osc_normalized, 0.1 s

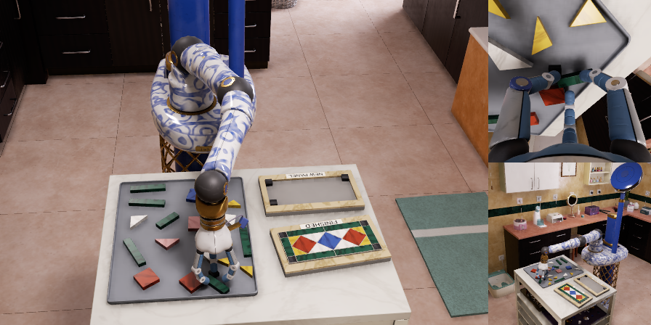R 724 50 855, 15 1 -99, 99 7 15, 36, tips 0 -25 146, 23 13 147, -22 13 147. Base. Camera 1767 33 2001, -79 6 -61, 7 100 1

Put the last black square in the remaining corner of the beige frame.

[-0.002, 0.044, 0.001, 0.000, 0.000, 0.000, 0.48, 0.000, 0.000, 0.000, 0.000, 0.000, 0.000, 0.000, 0.000, 0.000, 0.000, 0.000, 0.000]
